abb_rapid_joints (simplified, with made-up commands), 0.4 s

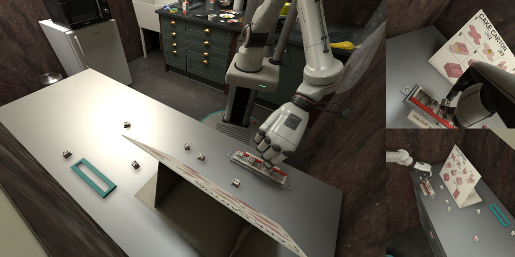R joints -22 32 91 -64 47 57, 742 157 80, 1 -19 -98, 96 -26 6, 4, tips 22 49 176, 23 85 178, 9 64 89, -14 61 80, -31 59 72. Torso joints 512. Base. Camera 1152 39 585, -65 -24 -72, -34 94 1
MoveAbsJ [-21.9,31.9,90.6,-63.7,46.5,57.2], v10, fine, tool0;
g_MoveTo 3.9;
Set_thumb [21.6,49.1,176.2];
Set_index [22.8,84.9,177.9];
Set_middle [9.0,63.6,89.2];
Set_ring [-14.2,61.2,79.8];
Set_little [-30.8,59.1,72.4];
Set_torso [511.8];
Set_base [0.0,0.0,0.0];

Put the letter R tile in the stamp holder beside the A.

MoveAbsJ [-21.8,31.8,90.8,-63.8,46.5,57.2], v10, fine, tool0;
g_MoveTo 0.0;
Set_thumb [23.3,63.1,172.1];
Set_index [24.6,71.7,173.8];
Set_middle [8.9,63.1,89.7];
Set_ring [-14.7,61.0,79.8];
Set_little [-30.0,58.9,72.9];
